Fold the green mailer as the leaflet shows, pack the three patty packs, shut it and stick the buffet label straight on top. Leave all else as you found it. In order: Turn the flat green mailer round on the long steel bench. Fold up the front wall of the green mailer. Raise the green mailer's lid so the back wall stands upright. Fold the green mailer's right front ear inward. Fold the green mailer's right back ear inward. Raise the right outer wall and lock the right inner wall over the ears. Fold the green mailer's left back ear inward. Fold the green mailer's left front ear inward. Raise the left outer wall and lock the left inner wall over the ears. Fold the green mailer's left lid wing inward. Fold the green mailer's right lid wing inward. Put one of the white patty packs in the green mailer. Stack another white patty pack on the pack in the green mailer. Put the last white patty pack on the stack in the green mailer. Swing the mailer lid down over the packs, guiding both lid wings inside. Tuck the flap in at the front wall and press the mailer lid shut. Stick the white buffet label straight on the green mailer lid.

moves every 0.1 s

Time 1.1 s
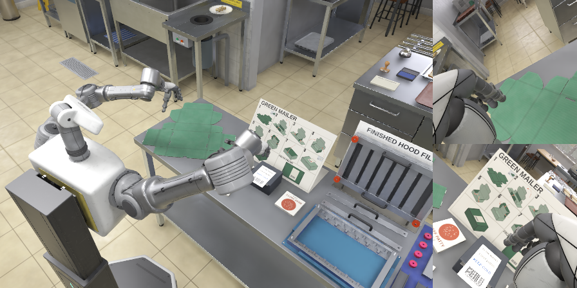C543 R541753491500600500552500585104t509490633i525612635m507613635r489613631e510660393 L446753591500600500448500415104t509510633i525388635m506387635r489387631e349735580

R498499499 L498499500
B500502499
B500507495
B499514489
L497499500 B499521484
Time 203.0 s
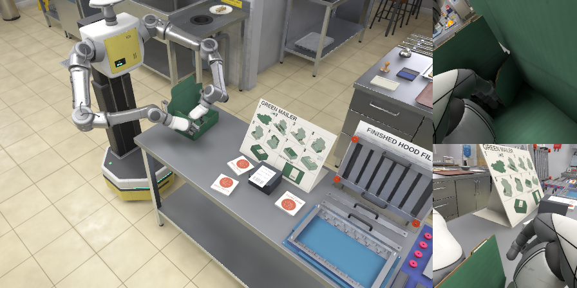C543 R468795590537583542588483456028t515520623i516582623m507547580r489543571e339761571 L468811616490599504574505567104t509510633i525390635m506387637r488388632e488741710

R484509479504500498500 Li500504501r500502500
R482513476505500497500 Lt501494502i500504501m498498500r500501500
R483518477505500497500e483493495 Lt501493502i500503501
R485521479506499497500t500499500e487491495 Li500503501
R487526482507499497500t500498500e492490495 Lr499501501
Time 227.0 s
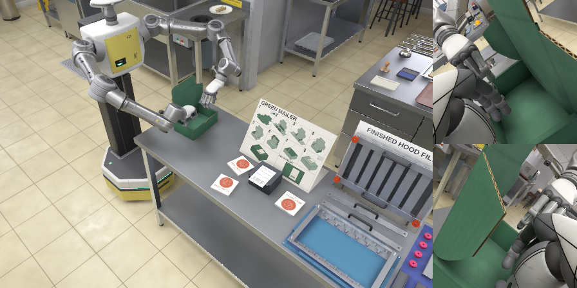C543 R464792605511597521546476585008t517532622i519566624m507547580r489544571e370717573 L490787639492599494563510577053t513484634i525415636m506414635r488414631e497726742

R523509536t500501500i500498499 L528501545493495502500
R519514529t500504499i501495498m500500498r500500498 L525500547493495503500
R510511517t500501500i499500500m500500501r500499500 L521500548494495504500
R502504506t500501500i499502500m500500501r500500501 L519499546495496504500
Ri499503501r500500501 L511499531497497503500
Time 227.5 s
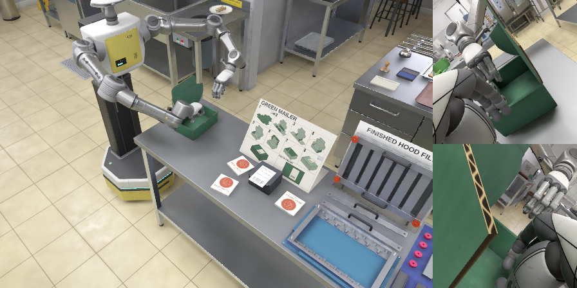C543 R473797617511597521546476585005t517536622i518566623m507547580r489543571e379721578 L504787665487597480554524580053t513484634i525415636m506414635r488414631e493728768

L503500512
hold
hold
L499499500
hold
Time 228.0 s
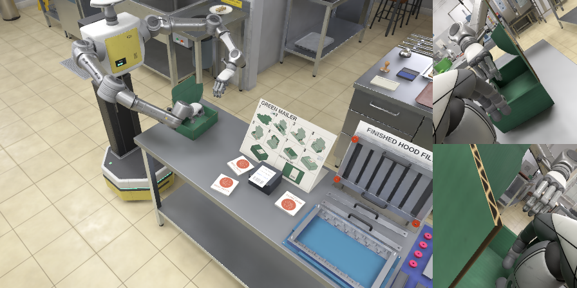C543 R473797617511597521546476585005t517536622i518566624m507547580r489543571e378721578 L504788666486597480554524581054t513484634i525415636m506414635r488414631e493728771

R497498501 L498498501
R496497501 L497498501
R496497501 L497498500
R497498500 L498498500
hold
hold
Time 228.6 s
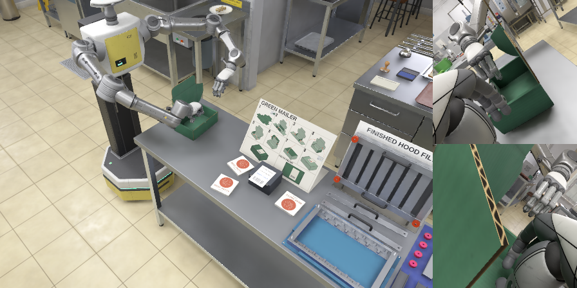C543 R472796617511597521546476585005t517536622i518566624m507547580r489543571e378721577 L504787666486597480554524581054t513484634i525415636m506414635r488414631e493728771

hold
Li500499500
Lt499505501i499494501m500509496r500503499
Lt498513501i496484501m499528481r499523490
Lt496521500i494481500m500536460r500539469
Lt497520498i494483498m501526454r501536450
Lt498513498i496489497m501509470r502518452
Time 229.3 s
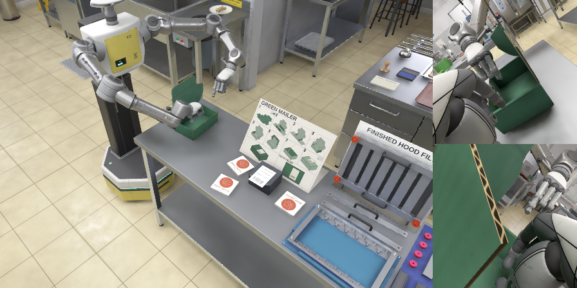C543 R472796617511597521546476585005t517536622i518566624m507547580r489543571e378721577 L504787666486597480554524581063t510501635i520396636m506448605r488447610e493728771

Lm501503488r501504476
Lm500501494r500501493
Li499499500r500499497
Lr500499497
hold
